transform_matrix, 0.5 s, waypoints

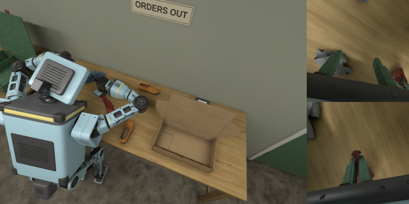R 420 -133 120, 14 35 -93, 93 -35 1, 6. L 495 89 172, -6 -11 -99, 17 -98 10, 70. Base. Camera -269 -641 1071, 60 6 -79, 19 -98 6
right matrix: 0.324 0.935 0.145 0.420 0.867 -0.354 0.351 -0.133 0.380 0.012 -0.925 0.120; gripper: 0.006
left matrix: 0.984 0.167 -0.057 0.495 0.160 -0.981 -0.113 0.089 -0.075 0.102 -0.992 0.172; gripper: 0.070
base: 0.000 0.000 0.000

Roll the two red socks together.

right matrix: 0.359 0.905 0.227 0.439 0.785 -0.425 0.451 -0.128 0.505 0.017 -0.863 0.176; gripper: 0.002
left matrix: 0.895 0.434 -0.106 0.503 0.384 -0.869 -0.313 0.090 -0.228 0.240 -0.944 0.173
